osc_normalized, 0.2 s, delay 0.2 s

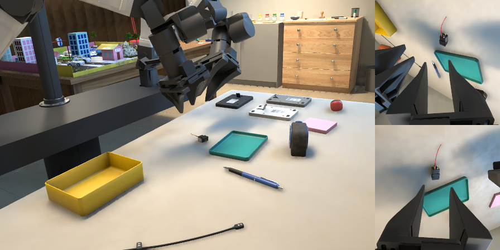R 375 120 99, 24 27 -93, 21 92 32, 36. L 363 210 102, 32 -65 -69, 21 76 -62, 30. Camera 911 -495 345, -61 71 -34, 77 64 -6

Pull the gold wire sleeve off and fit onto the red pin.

done
